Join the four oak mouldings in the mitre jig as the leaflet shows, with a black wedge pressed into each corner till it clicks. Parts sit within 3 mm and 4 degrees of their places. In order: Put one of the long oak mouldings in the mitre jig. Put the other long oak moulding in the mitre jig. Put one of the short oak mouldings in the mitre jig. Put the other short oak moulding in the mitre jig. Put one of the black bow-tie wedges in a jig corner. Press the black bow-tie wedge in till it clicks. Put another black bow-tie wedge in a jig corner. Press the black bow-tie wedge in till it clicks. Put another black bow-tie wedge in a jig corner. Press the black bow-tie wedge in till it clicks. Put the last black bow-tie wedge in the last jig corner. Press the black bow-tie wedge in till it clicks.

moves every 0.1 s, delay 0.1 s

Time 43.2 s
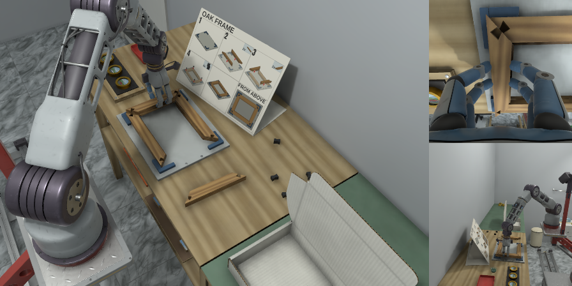C550 R451753516500600500555500417028t518478646i518522646m482522646r482478646e437622452

R501505498
R500503499
R499501498
R498501497
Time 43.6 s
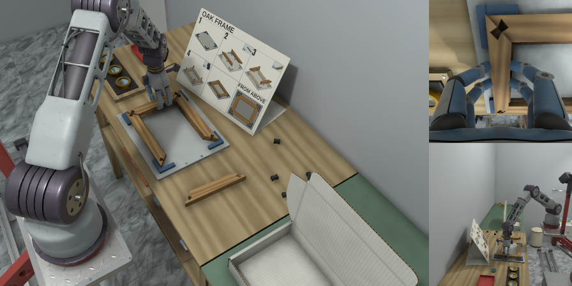C550 R451754515500600501555501417028t518478646i518522646m482522646r482478646e437622453

R499502498
R499504500499500500500
R499505501
R500505502
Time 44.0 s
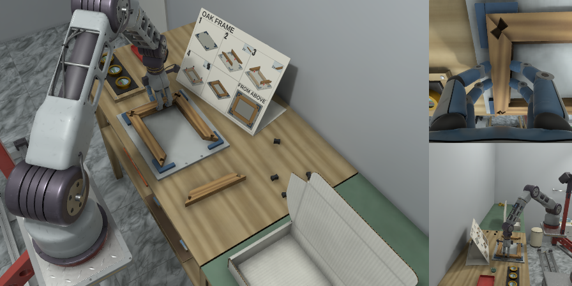C550 R451755515500600500555500416028t519478646i518523646m482522646r482478646e437623453

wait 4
Rt500509497i500487496m500487496r500513496
Rt500499500i500499500m500499500r500501500
R500499500i500501500m500501500r500499500
R500498500
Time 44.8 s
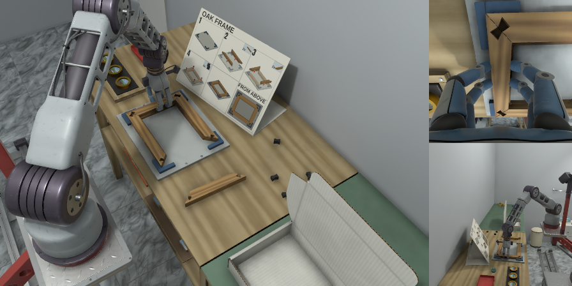C550 R451756515500600500555500416031t519477646i518524646m482524646r482477646e437624453

R500493500t500500499r500500499
R501486499t500499500i500501500m500501500r500499500
R505479492t500495500i500504500m500505500r500495500
R512476481500501500500t500491500i500508500m500508500r500492500
